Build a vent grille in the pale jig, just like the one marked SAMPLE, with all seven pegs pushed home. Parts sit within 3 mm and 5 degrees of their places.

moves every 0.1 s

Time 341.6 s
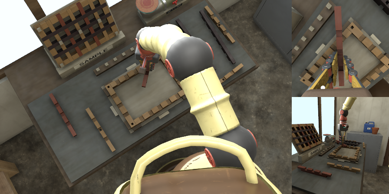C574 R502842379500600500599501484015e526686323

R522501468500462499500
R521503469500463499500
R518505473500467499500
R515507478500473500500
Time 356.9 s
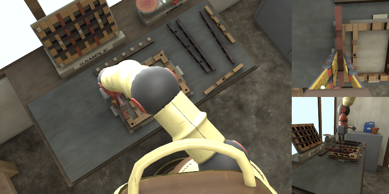C574 R472843345499600500585501553015e506683304

R559504514
R551506512
R541507510501499499500
R526508506
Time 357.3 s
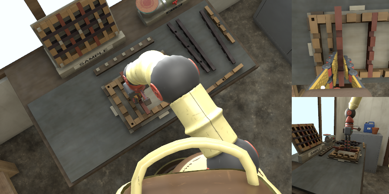C574 R492846350500600500584500553015e516682310

R514509503
R506506501
hold
hold
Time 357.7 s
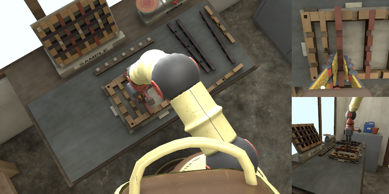C574 R494848350500600500584499554015e517684312

hold
R501504499
R501510499
R500512499
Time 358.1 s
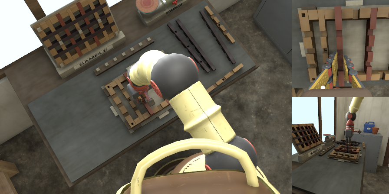C574 R494851350501600500584499554015e517686313

R500507500
R501502499
R503500497
R503500498
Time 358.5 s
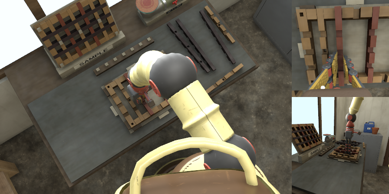C574 R494853350500600501584500553015e516687314

R502500500
R501501500
R501501500500500500500
R501503499
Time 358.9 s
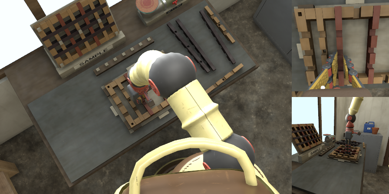C574 R494854350501600500585500553015e516688315

R501503499
R501502499
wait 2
R501499499500500500514
R501499499500500500510
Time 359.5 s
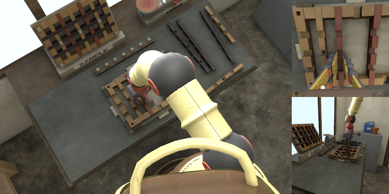C574 R494855350501600500585500553015e515689315

hold
hold
hold
hold
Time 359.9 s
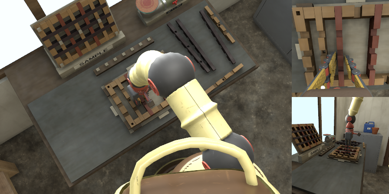C574 R494855350501600500585500553025e515689315

hold
hold
R501484499
R505470500501502500503
R523468505501511500500
